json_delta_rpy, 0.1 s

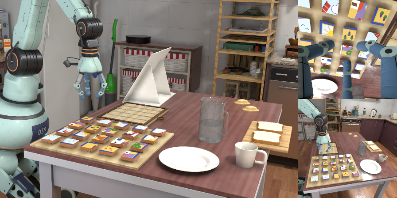R 322 -144 162, 0 1 -100, 45 89 1, 46, tips 0 -36 145, 25 14 144, -24 14 144. Base. Camera 852 -1445 527, -22 94 -26, 97 23 4

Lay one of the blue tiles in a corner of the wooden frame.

{"arm": {"position": {"x": 0.4, "y": -14.3, "z": -14.3}, "rotation": {"roll": -0.1, "pitch": 0.2, "yaw": -1.9}, "grip": 0.46}}
